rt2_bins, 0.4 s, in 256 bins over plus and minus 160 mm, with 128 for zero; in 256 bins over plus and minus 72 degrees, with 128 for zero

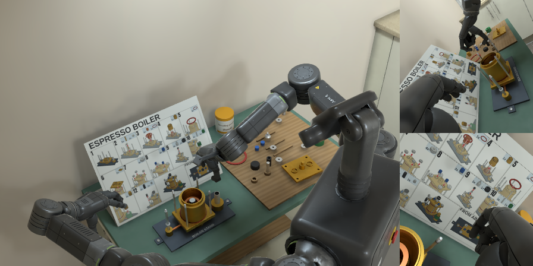R 490 -151 149, 3 4 -100, 90 -44 1, 32, tips 16 13 112, 16 76 108, 6 44 74, -10 40 66, -22 39 60. L 596 194 209, -4 -28 -96, 10 95 -28, 96, tips 15 12 123, 21 -106 124, 4 -106 125, -13 -107 122, -28 -104 102. Base. Camera -147 727 1281, 45 -60 -66, -83 -56 -6

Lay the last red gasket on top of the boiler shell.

0 128 60 104 127 130 127 224 130 139 128 129 121 128 128 128 128 128 128 128 128 128 128 128 128 128 128 128 128 0 128 128 128 128 128 128 128 128 128 128 128 128 128 128 128 128 128 128
